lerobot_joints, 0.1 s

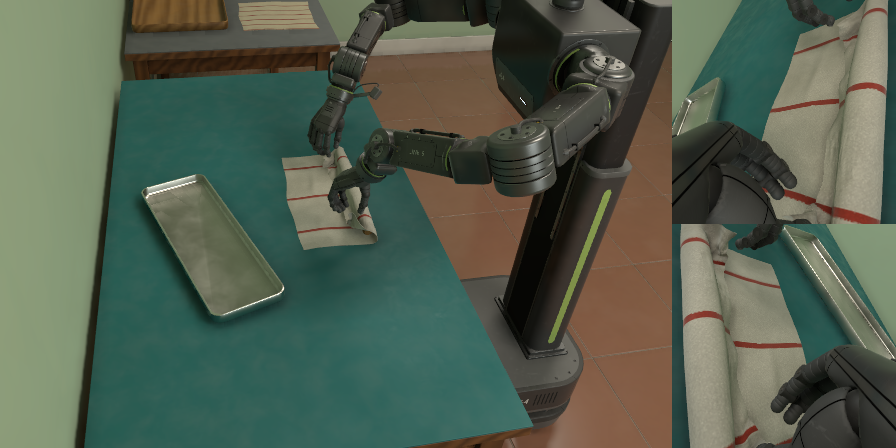R joints 70 50 -87 110 62 -53 21, 493 -125 62, -6 -7 -100, 72 69 -9, 25, tips 13 20 105, 18 57 105, 3 58 105, -10 58 102, -23 60 92. L joints 92 44 -115 110 63 -40 36, 493 105 64, -7 7 -100, -72 68 10, 25, tips 13 -21 105, 18 -58 105, 3 -58 105, -10 -58 102, -23 -60 92. Torso joints 689. Base. Camera 777 1151 895, -18 -75 -63, -98 20 4
{"right_j1.pos": 69.7, "right_j2.pos": 50.1, "right_j3.pos": -87.2, "right_j4.pos": 110.2, "right_j5.pos": 61.8, "right_j6.pos": -52.6, "right_j7.pos": 21.2, "right_grip.pos": 30, "right_thumb_x.pos": 12.7, "right_thumb_y.pos": 20.4, "right_thumb_z.pos": 104.7, "right_index_x.pos": 17.9, "right_index_y.pos": 57.5, "right_index_z.pos": 105.1, "right_middle_x.pos": 2.9, "right_middle_y.pos": 57.6, "right_middle_z.pos": 105.5, "right_ring_x.pos": -10.3, "right_ring_y.pos": 58.0, "right_ring_z.pos": 102.5, "right_little_x.pos": -23.4, "right_little_y.pos": 60.1, "right_little_z.pos": 91.9, "left_j1.pos": 91.9, "left_j2.pos": 44.0, "left_j3.pos": -114.8, "left_j4.pos": 110.2, "left_j5.pos": 62.9, "left_j6.pos": -40.0, "left_j7.pos": 36.1, "left_grip.pos": 31, "left_thumb_x.pos": 12.5, "left_thumb_y.pos": -20.7, "left_thumb_z.pos": 104.6, "left_index_x.pos": 17.5, "left_index_y.pos": -58.0, "left_index_z.pos": 105.5, "left_middle_x.pos": 3.2, "left_middle_y.pos": -58.0, "left_middle_z.pos": 105.3, "left_ring_x.pos": -10.3, "left_ring_y.pos": -58.2, "left_ring_z.pos": 102.4, "left_little_x.pos": -23.2, "left_little_y.pos": -59.8, "left_little_z.pos": 91.6, "t1.pos": 689.3, "forward.pos": 0.0, "left.pos": 0.0, "turn_left.pos": 0.0}

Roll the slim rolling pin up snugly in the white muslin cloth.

{"right_j1.pos": 66.5, "right_j2.pos": 55.3, "right_j3.pos": -86.0, "right_j4.pos": 118.1, "right_j5.pos": 52.5, "right_j6.pos": -48.8, "right_j7.pos": 30.3, "right_grip.pos": 31, "right_thumb_x.pos": 12.8, "right_thumb_y.pos": 20.3, "right_thumb_z.pos": 104.5, "right_index_x.pos": 17.9, "right_index_y.pos": 57.3, "right_index_z.pos": 105.1, "right_middle_x.pos": 2.9, "right_middle_y.pos": 57.7, "right_middle_z.pos": 105.5, "right_ring_x.pos": -10.3, "right_ring_y.pos": 58.1, "right_ring_z.pos": 102.5, "right_little_x.pos": -23.2, "right_little_y.pos": 59.7, "right_little_z.pos": 92.3, "left_j1.pos": 88.9, "left_j2.pos": 49.9, "left_j3.pos": -112.7, "left_j4.pos": 118.4, "left_j5.pos": 48.3, "left_j6.pos": -40.1, "left_j7.pos": 48.1, "left_grip.pos": 30, "left_thumb_x.pos": 12.3, "left_thumb_y.pos": -20.2, "left_thumb_z.pos": 104.5, "left_index_x.pos": 17.6, "left_index_y.pos": -58.0, "left_index_z.pos": 105.5, "left_middle_x.pos": 3.5, "left_middle_y.pos": -58.7, "left_middle_z.pos": 104.7, "left_ring_x.pos": -10.4, "left_ring_y.pos": -58.3, "left_ring_z.pos": 102.3, "left_little_x.pos": -22.8, "left_little_y.pos": -60.2, "left_little_z.pos": 91.3, "t1.pos": 692.6, "forward.pos": -0.1, "left.pos": -0.2, "turn_left.pos": 0.0}
